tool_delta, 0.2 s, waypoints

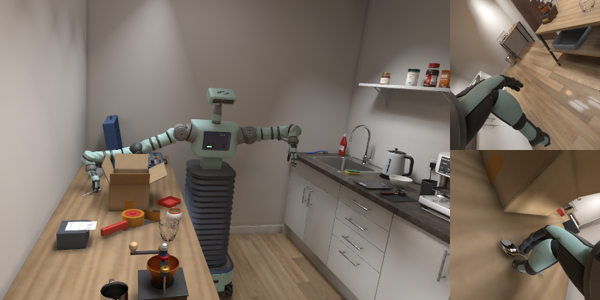R -713 719 1835, -5 100 -5, 68 0 -74, 23, tips 13 21 104, 18 56 105, 4 57 105. L 428 441 1831, 0 100 0, -7 0 100, 81, tips 13 16 100, 17 -95 101, 4 -96 102. Base. Camera 733, 2 21 98, 100 -9 0

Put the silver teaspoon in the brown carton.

R500500500500499499494t500502500i500495500m500496500 L499500501500500501500t501501500i500500500m500500500 B500500501
